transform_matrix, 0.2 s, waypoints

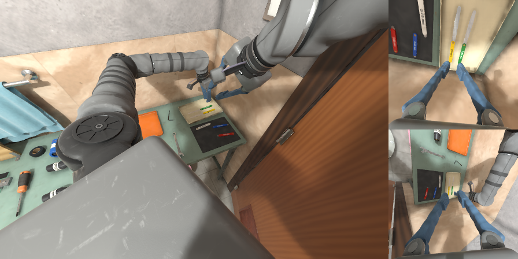R 367 264 391, 14 59 -80, -4 81 59, 24. L 581 480 119, 24 -7 -97, 29 96 1, 19. Camera 71 55 638, 42 45 -79, 73 -68 0
right matrix: -0.989 -0.042 0.143 0.367 0.050 0.808 0.588 0.264 -0.140 0.588 -0.797 0.391; gripper: 0.024
left matrix: -0.926 0.289 0.242 0.581 0.281 0.957 -0.066 0.480 -0.251 0.007 -0.968 0.119; gripper: 0.019

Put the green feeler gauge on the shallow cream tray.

right matrix: -0.989 -0.041 0.144 0.368 0.052 0.808 0.587 0.264 -0.140 0.588 -0.797 0.391
left matrix: -0.928 0.290 0.235 0.575 0.281 0.957 -0.071 0.477 -0.245 0.000 -0.969 0.129
